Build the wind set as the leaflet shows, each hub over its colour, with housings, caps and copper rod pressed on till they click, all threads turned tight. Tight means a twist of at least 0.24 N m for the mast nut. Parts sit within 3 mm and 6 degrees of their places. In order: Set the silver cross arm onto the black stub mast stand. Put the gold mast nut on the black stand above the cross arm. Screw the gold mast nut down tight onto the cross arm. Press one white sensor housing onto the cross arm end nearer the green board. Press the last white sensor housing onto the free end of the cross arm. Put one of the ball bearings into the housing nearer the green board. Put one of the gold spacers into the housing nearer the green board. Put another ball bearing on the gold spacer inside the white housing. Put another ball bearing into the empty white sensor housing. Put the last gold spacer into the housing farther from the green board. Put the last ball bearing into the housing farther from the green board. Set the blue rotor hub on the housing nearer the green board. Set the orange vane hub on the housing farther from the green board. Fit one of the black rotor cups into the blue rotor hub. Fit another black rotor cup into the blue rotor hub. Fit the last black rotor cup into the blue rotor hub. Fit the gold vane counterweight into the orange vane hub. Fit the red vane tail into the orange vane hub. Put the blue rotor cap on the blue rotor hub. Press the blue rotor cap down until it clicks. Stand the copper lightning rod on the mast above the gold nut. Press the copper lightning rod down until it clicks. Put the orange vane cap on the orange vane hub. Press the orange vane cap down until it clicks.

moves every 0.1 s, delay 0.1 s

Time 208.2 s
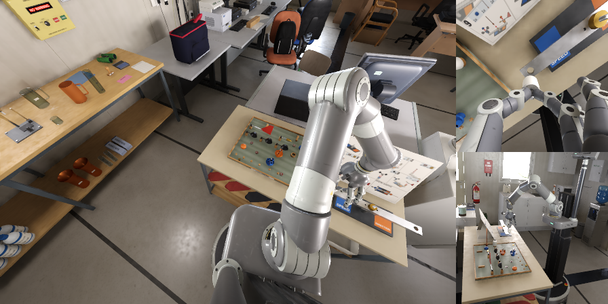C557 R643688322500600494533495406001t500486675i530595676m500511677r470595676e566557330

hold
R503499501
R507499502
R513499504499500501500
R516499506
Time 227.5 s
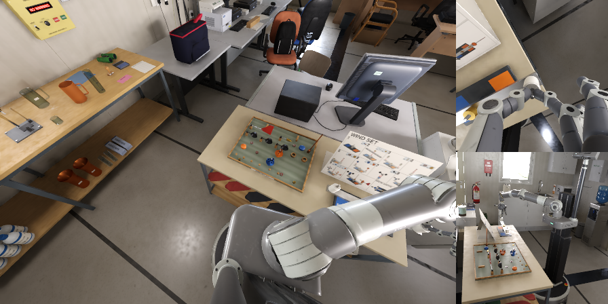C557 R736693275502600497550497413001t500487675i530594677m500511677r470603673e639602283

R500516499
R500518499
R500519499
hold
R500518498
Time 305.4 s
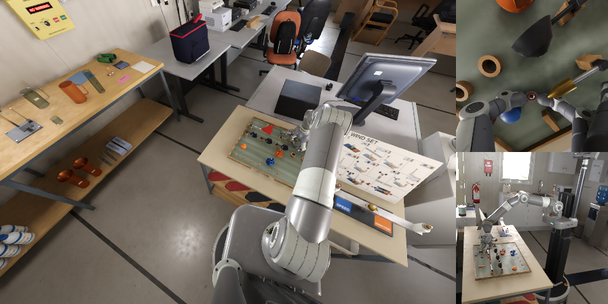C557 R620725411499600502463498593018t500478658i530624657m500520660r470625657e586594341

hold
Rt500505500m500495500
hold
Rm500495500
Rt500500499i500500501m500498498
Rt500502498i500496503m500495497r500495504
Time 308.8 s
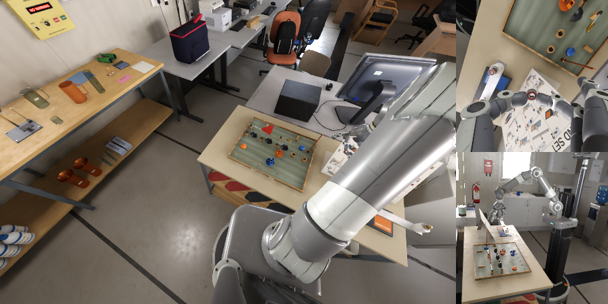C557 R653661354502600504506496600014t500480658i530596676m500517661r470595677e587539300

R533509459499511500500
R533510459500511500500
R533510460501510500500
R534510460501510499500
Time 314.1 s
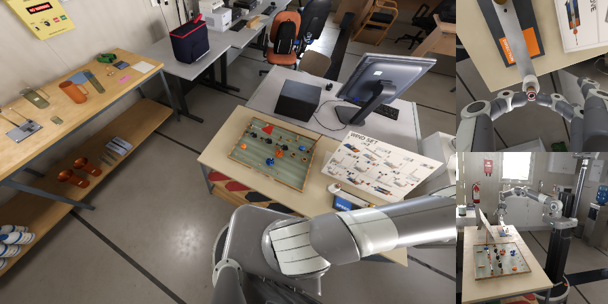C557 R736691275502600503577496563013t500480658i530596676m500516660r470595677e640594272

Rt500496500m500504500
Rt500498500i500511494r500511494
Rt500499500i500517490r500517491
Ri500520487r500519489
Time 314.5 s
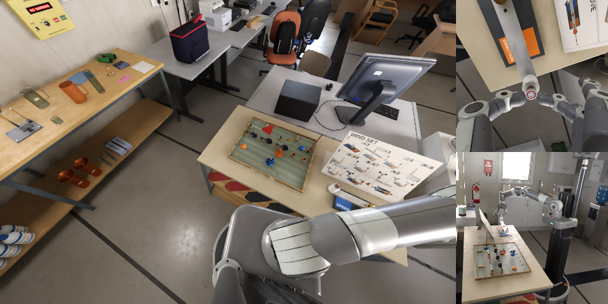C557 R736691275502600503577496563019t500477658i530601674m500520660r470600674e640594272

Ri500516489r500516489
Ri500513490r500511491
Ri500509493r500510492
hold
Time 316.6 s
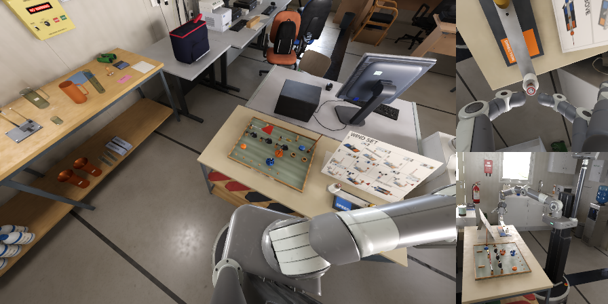C557 R736687275502600503577496563021t500477658i530624657m500521661r470623659e639591272

Rt500444517m500557516
Rt500449507m500551505
Rt500463497m500531497
Rt500480496m500514497
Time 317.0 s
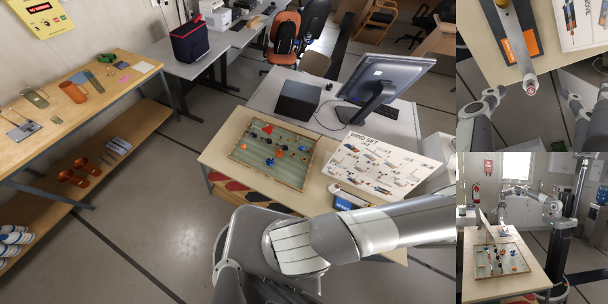C557 R736688275502600503577496563126t500427681i530624657m500577681r470623659e639591272

Rt500491497
hold
R500496500t500507499m500491500r500502498
R500490500t500511499m500488500
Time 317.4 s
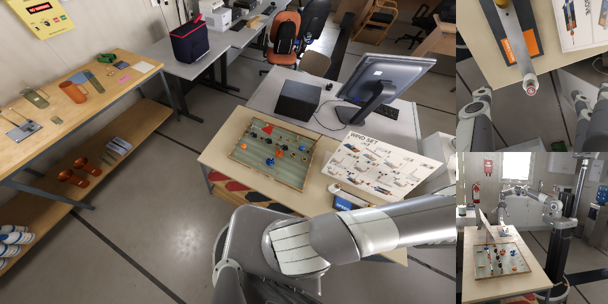C557 R736688275502600503577496563152t500408677i530624657m500591678r470623659e639591272

R496481503t500510499m500489499
R488471507500501500500t500509499m500490499
R478470513500502500500t500508500m500489500
R466479520500503500500t500507500m500488500
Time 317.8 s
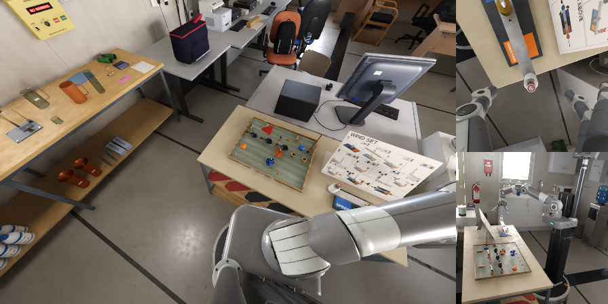C557 R733680276502600504578496563133t500420676i530624657m500576678r470622659e636584274

R458491525500504501500t500507500m500488500
R455499527499505501500t500507500m500489500
R454504527499505501500t500507500m500488500
R453505528500505501500t500508500m500488500
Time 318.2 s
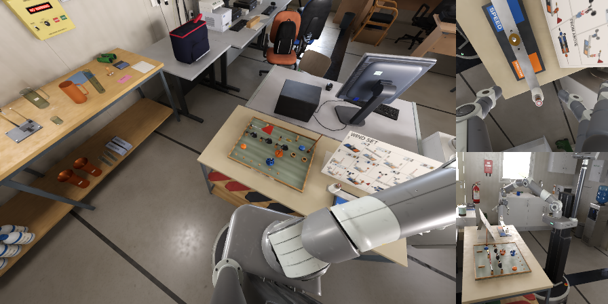C557 R717674286503600503581496558110t500428676i530624657m500562678r470622659e625564282

R453505528500505501500t500508500m500488500
R453505527500505500500t500509500m500488500
R454505527500505500500t500509499m500488500
R454505528499504501500t500510499m500488500
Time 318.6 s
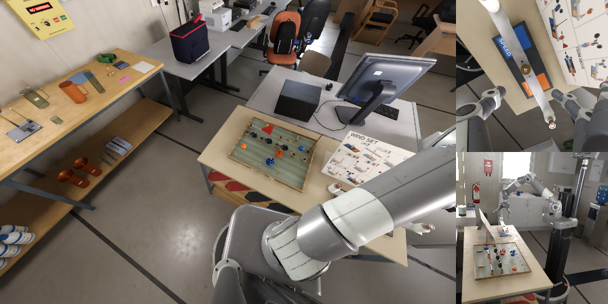C557 R696677298503600503586495551088t500437676i530624657m500548678r470622659e612552290

R454505528499504501500t500510500m500488500
R453505528500505501500t500510500m500488500
R453505528500505501500t500512500m500488500e472488516
R454505527500505500500t500512500m500488500
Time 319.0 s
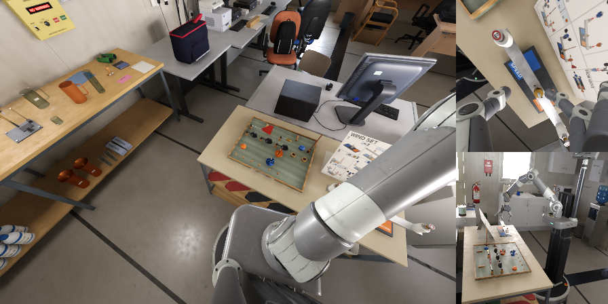C557 R675679310503600503589496545063t500447676i530624657m500534678r470622659e600545296

R454505528500504500500t500512500m500495500
R454505528500504501500t500512500m500495500
R454505527500505501500t500512500
R454506527500505500500t500512500
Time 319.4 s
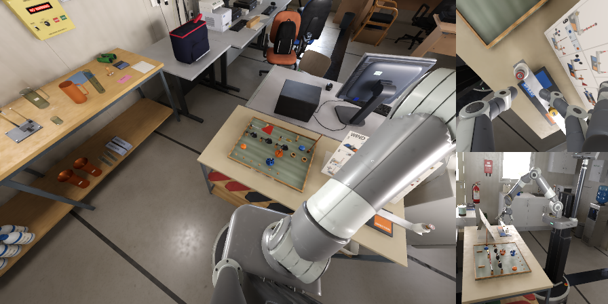C557 R655681323504600503592495538040t500460676i530624657m500524678r470622659e587540302

R454506528500504500500t500512500
R453507528500504501500t500502499i500499501m500495498r500502498
R454508527500505501500t500502500i500500499m500499500r500503497
R455508527500505500500t500502499i500500499m500498499
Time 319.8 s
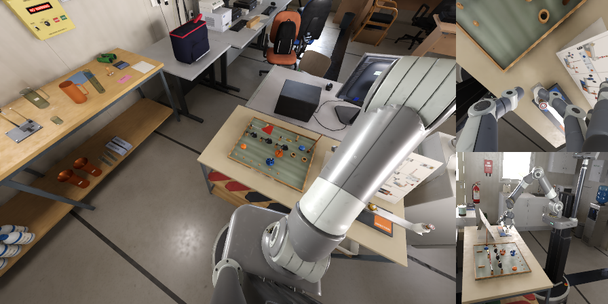C557 R634684335504600502595496531025t500473676i530624657m500521678r470622660e575538307

R454508528500505500500t500506499i500497502m500495499r500501499
R453508528500505500500t500501500i500501499m500501500r500503497
R454508527500504500500t500502500i500500501m500498500r500502498
R455508527500504500500t500501501i500502499m500504501r500505496
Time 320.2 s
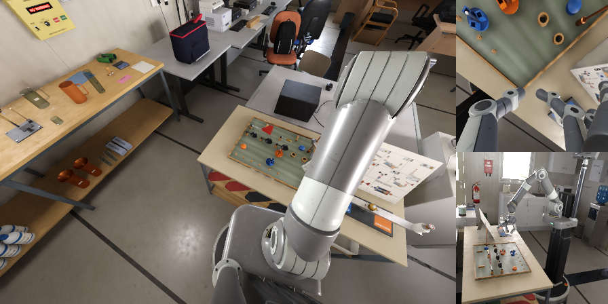C557 R614688347504600502597495524019t500475675i530623658m500518677r470621661e563539313

R455508527500505500500
R454508528500505500500
R453508528500504501500
R454508527500504501500
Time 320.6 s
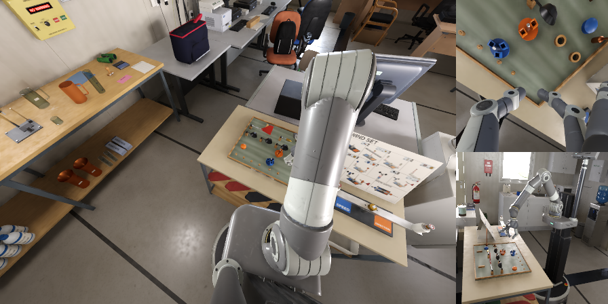C557 R594691359505600501599495516022t500476676i530625657m500521678r470624657e549542319

R457510525501504500500
R462514522501504500500e471515512
R471516517500503500500e478516512
R482513511500502500500
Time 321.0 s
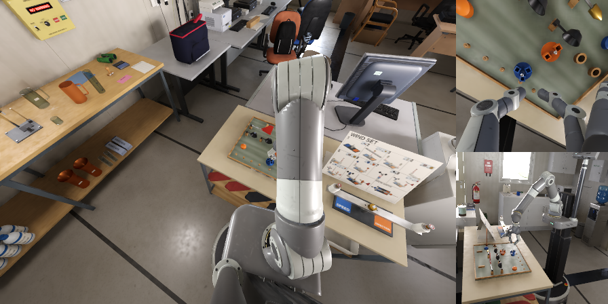C557 R575696370505600501599495510022t500476676i530625657m500521678r470625657e535547324

R491508506
hold
hold
R500500500
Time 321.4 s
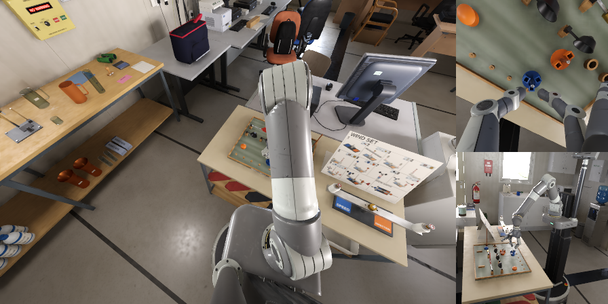C557 R569700373505600500600495508022t500476676i530624657m500521678r470625657e532551326

hold
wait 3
R501504501
R502509501
R502514501
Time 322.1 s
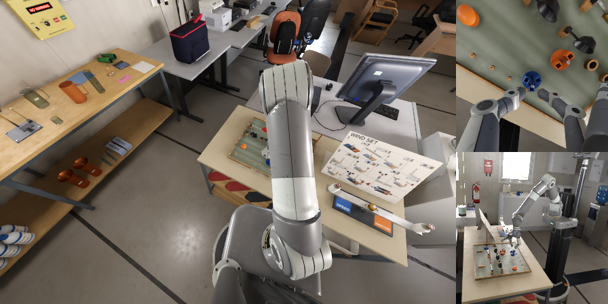C557 R569701374505600501600495508022t500476676i530624657m500521678r470625657e532551327

R502517502
R501515501
R500511500
R500505500
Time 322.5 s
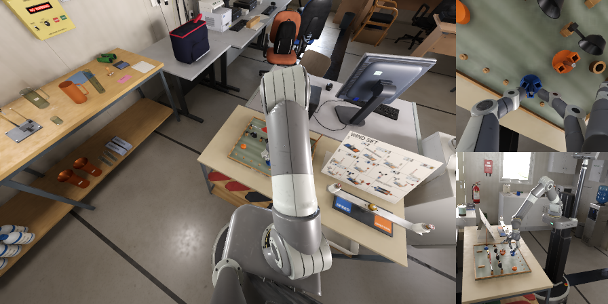C557 R570708374505600500600495508022t500476676i530624657m500521678r470625657e534556330

hold
hold
Rt500505500m500496500
hold
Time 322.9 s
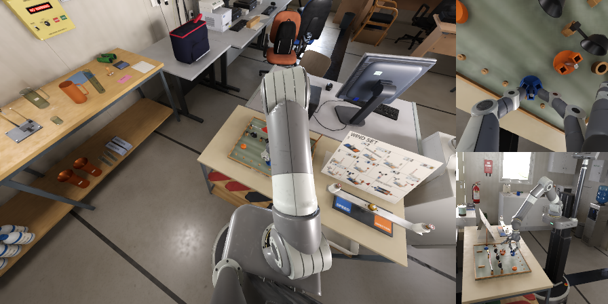C557 R570709374505600501600495508022t500476676i530624657m500521678r470625657e534556331

Rt500505500m500495500
Rt500502500m500495500
Rt500499500m500495500
Rm500495500
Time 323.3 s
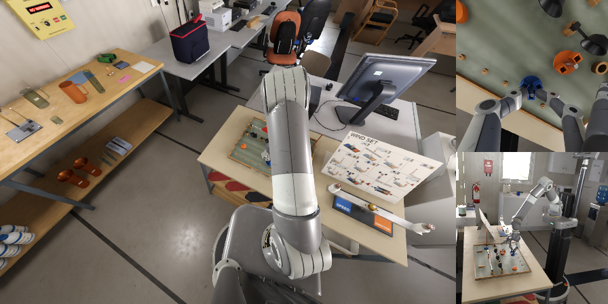C557 R570709374505600501600495508012t500481676i530624657m500516678r470625657e535556331

Rm500495500
Rm500495500
Rm500498500
Rt500505498i500499501m500495497r500498502
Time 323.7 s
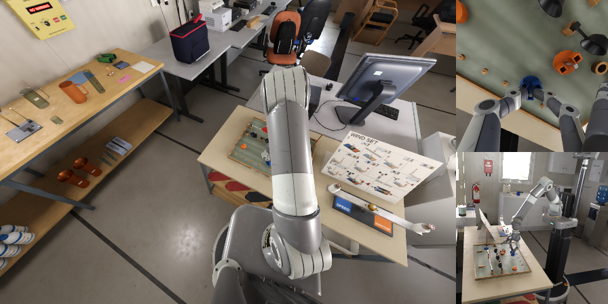C557 R570709374505600501600495508008t500479676i530624657m500511678r470625657e534556331

Rt500510497i500496504m500488495r500494505
Rt500513495i500491507m500484492r500493506
Rt500511496i500491507r500493506
Ri500492506r500492506
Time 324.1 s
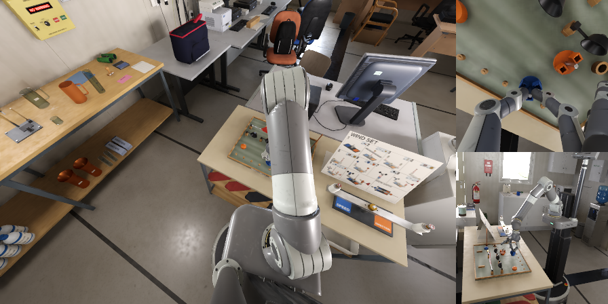C557 R570709374505600501600495508003t500482675i530620661m500508677r470620661e534557331

Ri500492506r500492506
Ri500492505r500492506
Ri500492505r500492505
R500499499i500492505r500493505
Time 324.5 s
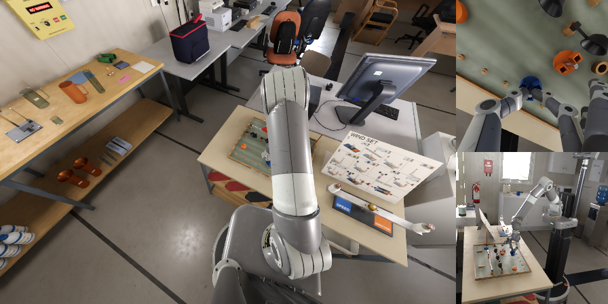C557 R570709374505600501600495508003t500482675i530610668m500508677r470612667e534557331

R500494499i500492505r500496503
R501487499i500493504r500496502
R505477497i500496502r500501499
R510469493500501500500
